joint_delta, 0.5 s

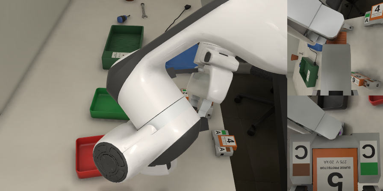R joints -13 51 68 116 -74 19 -96, 443 194 212, 13 63 -77, 30 -76 -57, 60. L joints -5 8 0 135 61 78 -30, 502 234 204, -18 -87 -45, -30 49 -82, 18. Camera 426 741 717, 20 -73 -65, -96 -27 0

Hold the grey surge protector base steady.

R501444479523413455615500 L484522490518555529569483
